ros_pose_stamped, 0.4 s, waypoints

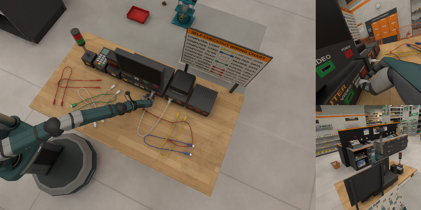R 613 696 896, 0 86 -50, 100 1 1, 2, tips 16 35 124, 15 60 126, 7 45 63. Base. Camera 864 254 2088, -14 32 -94, 91 41 0
pose: {position: {x: 0.6125, y: 0.6960, z: 0.8962}, orientation: {x: -0.608, y: -0.618, z: -0.354, w: 0.351}}
gripper: {position: 0.0023}
thumb: {thumb_x: 0.0159, thumb_y: 0.0351, thumb_z: 0.1241}
index: {index_x: 0.0154, index_y: 0.0602, index_z: 0.1263}
middle: {middle_x: 0.0066, middle_y: 0.0446, middle_z: 0.0627}
base: {forward: 0.0000, left: 0.0000, turn_left: 0.000}

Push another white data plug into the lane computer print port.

pose: {position: {x: 0.6102, y: 0.6986, z: 0.8959}, orientation: {x: -0.607, y: -0.619, z: -0.352, w: 0.353}}
gripper: {position: 0.0000}
thumb: {thumb_x: 0.0189, thumb_y: 0.0508, thumb_z: 0.1191}
index: {index_x: 0.0184, index_y: 0.0421, index_z: 0.1196}
middle: {middle_x: 0.0065, middle_y: 0.0447, middle_z: 0.0627}
